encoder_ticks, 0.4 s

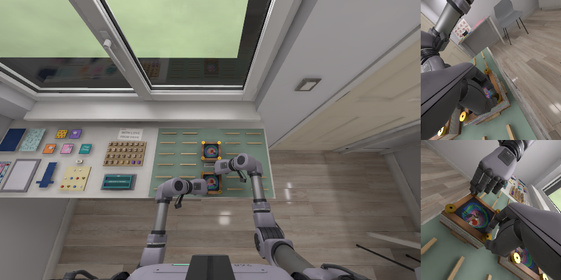R joints -2 -1 82 -142 84 81, 338 -56 76, -1 3 -100, -6 100 3, 4, tips 12 33 123, 22 61 125, 5 44 67, -11 40 59, -27 38 53. L joints -21 -3 99 -142 79 83, 237 48 80, 1 -4 -100, -3 100 -4, 0, tips 15 -38 122, 21 -56 124, 5 -43 67, -11 -40 59, -27 -38 54. Torso joints 777. Base. Head 0 69. Camera 216 0 924, 36 0 -93, 0 -100 0
2021,2035,2980,432,3006,2972,4,12,33,123,22,61,125,5,44,67,-11,40,59,-27,38,53,1805,2019,3171,432,2948,2988,0,15,-38,122,21,-56,124,5,-43,67,-11,-40,59,-27,-38,54,777,0,0,2048,2049,2829

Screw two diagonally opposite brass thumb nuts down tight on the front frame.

1867,2017,3128,378,2706,3350,0,18,41,121,21,50,121,5,45,63,-12,42,56,-27,39,51,1928,1975,3080,292,3221,2682,1,16,-34,123,21,-57,124,5,-45,65,-11,-41,57,-27,-39,52,776,0,0,2048,2047,2829
